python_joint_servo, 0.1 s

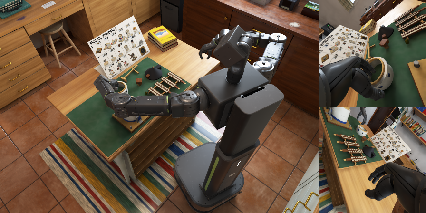R joints 78 63 -85 110 85 -50 -3, 499 -200 164, 0 0 -100, 65 76 0, 23, tips 12 21 105, 20 57 106, 5 58 106, -8 34 55, -18 33 49. L joints 78 64 -95 62 125 -49 -59, 566 430 100, 0 0 -100, -76 65 0, 46, tips 13 -3 105, 17 -62 105, 3 -62 105, -11 -63 102, -23 -64 92. Torso joints 682. Base. Camera -466 580 1226, 55 -24 -80, -45 -89 -3
right.servo_j([1.365, 1.096, -1.488, 1.927, 1.475, -0.869, -0.050])
right.gripper.move(0.023)
right.move_thumb(0.012, 0.021, 0.105)
right.move_index(0.020, 0.057, 0.106)
right.move_middle(0.005, 0.058, 0.106)
right.move_ring(-0.008, 0.034, 0.055)
right.move_little(-0.018, 0.033, 0.049)
left.servo_j([1.353, 1.110, -1.660, 1.086, 2.190, -0.857, -1.024])
left.gripper.move(0.046)
left.move_thumb(0.013, -0.003, 0.105)
left.move_index(0.017, -0.062, 0.105)
left.move_middle(0.003, -0.062, 0.105)
left.move_ring(-0.011, -0.063, 0.102)
left.move_little(-0.023, -0.064, 0.092)
torso.move(0.682)
base.move(0.000, 0.000, 0.000)

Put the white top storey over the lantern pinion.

right.move_thumb(0.012, 0.022, 0.105)
right.move_little(-0.018, 0.033, 0.050)
left.servo_j([1.338, 1.113, -1.660, 1.091, 2.187, -0.832, -1.017])
left.gripper.move(0.034)
left.move_thumb(0.013, -0.015, 0.105)
left.move_index(0.017, -0.060, 0.105)
left.move_middle(0.003, -0.059, 0.105)
left.move_ring(-0.011, -0.061, 0.102)
left.move_little(-0.023, -0.062, 0.092)
